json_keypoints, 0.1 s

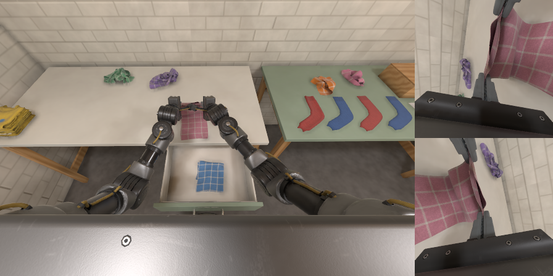R 721 24 931, 81 32 -50, 52 0 85, 2. L 720 151 932, 85 -5 -53, -53 0 -85, 2. Base. Head 0 57. Camera 120 0 1528, 54 0 -84, 0 -100 0
{"right": {"points": [624.3, -14.7, 990.3, 715.3, 23.7, 921.2, 726.9, 23.7, 940.1]}, "left": {"points": [618.2, 157.0, 994.9, 714.1, 150.9, 922.2, 725.9, 150.9, 941.0]}, "base": [0.0, 0.0, 0.000], "head": [0.002, 0.999]}

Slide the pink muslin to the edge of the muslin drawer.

{"right": {"points": [624.3, -14.7, 990.4, 715.8, 23.7, 922.1, 726.4, 23.7, 939.3]}, "left": {"points": [618.2, 157.0, 995.0, 714.3, 151.0, 922.6, 725.6, 150.9, 940.7]}}
